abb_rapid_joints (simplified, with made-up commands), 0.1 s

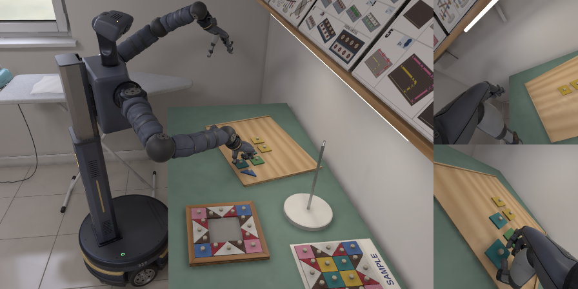R joints 91 97 -106 113 79 -38 8, 449 -450 854, 4 1 -100, 98 20 4, 13, tips 17 27 106, 18 67 107, 6 43 74, -10 40 66, -22 39 59. L joints 118 -1 -74 68 76 -101 67, 539 -91 1217, 0 0 -100, -100 0 0, 96, tips 15 12 123, 21 -106 124, 4 -106 125, -13 -107 122, -28 -104 102. Torso joints 624. Base. Camera -251 -1422 1740, 42 72 -56, 87 -49 2
T_ROB_R: MoveAbsJ [91.0,97.2,-105.6,113.1,79.1,-37.6,7.9], v10, fine, tool0;
T_ROB_R: g_MoveTo 12.7;
T_ROB_R: Set_thumb [17.4,27.4,106.0];
T_ROB_R: Set_index [17.6,66.9,107.3];
T_ROB_R: Set_middle [6.0,43.2,74.1];
T_ROB_R: Set_ring [-9.9,40.5,65.7];
T_ROB_R: Set_little [-21.6,39.4,59.3];
T_ROB_L: MoveAbsJ [118.5,-1.5,-74.4,68.0,75.8,-101.2,66.9], v10, fine, tool0;
T_ROB_L: g_MoveTo 96.0;
T_ROB_L: Set_thumb [15.1,12.0,123.1];
T_ROB_L: Set_index [21.1,-105.7,124.2];
T_ROB_L: Set_middle [4.0,-106.2,125.3];
T_ROB_L: Set_ring [-12.5,-106.9,121.6];
T_ROB_L: Set_little [-28.1,-104.4,102.2];
Set_torso [623.8];
Set_base [0.0,0.0,0.0];

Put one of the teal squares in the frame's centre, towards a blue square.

T_ROB_R: MoveAbsJ [90.6,95.7,-105.9,112.7,77.6,-36.6,9.6], v100, fine, tool0;
T_ROB_R: g_MoveTo 12.9;
T_ROB_R: Set_thumb [17.3,27.4,105.9];
T_ROB_R: Set_index [17.5,66.8,107.2];
T_ROB_R: Set_middle [5.7,43.3,73.8];
T_ROB_R: Set_ring [-9.9,40.4,65.2];
T_ROB_R: Set_little [-21.3,39.4,59.1];
T_ROB_L: MoveAbsJ [118.5,-1.5,-74.4,68.0,75.9,-101.3,67.0], v10, fine, tool0;
